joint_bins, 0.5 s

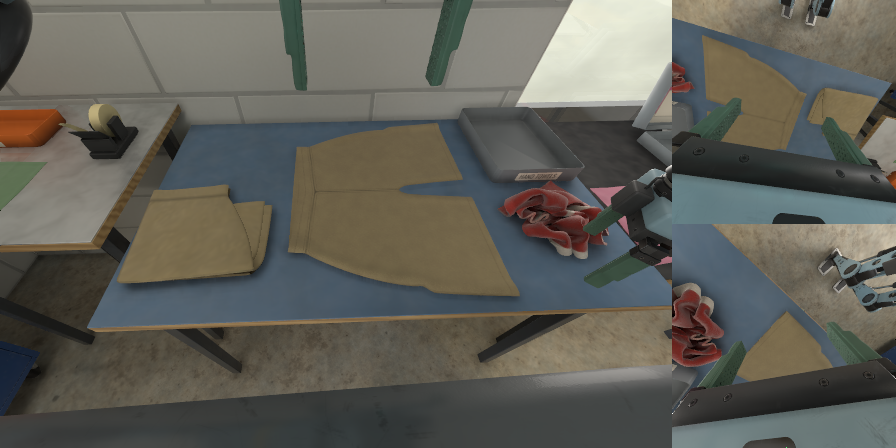R joints 78 87 -51 118 98 -90 -24, 379 -427 971, -1 14 -99, -81 58 9, 110. L joints 136 -1 -69 73 107 -115 82, 429 -51 1228, 0 0 -100, 0 100 0, 110. Torso joints 430. Base. Head -4 52. Camera 177 -5 1332, 62 -4 -79, -7 -100 0

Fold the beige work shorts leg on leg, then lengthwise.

199 99 35 130 99 139 84 255 129 128 128 127 128 128 128 255 127 128 128 128 128 128
